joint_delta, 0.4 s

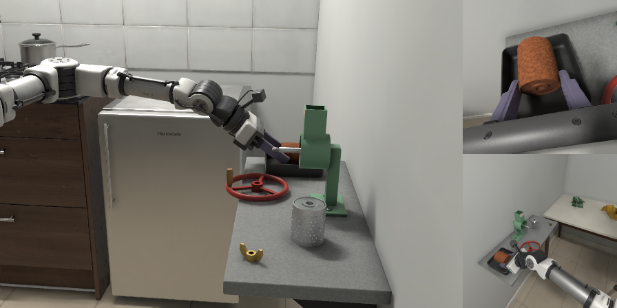R joints -86 93 94 99 -71 -34 153, 838 316 36, 81 3 -59, 3 -100 0, 55. Torso joints 597. Base. Camera 811 -800 421, -8 94 -33, 100 9 1

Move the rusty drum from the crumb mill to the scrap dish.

R498496503502505502499513 B500500500
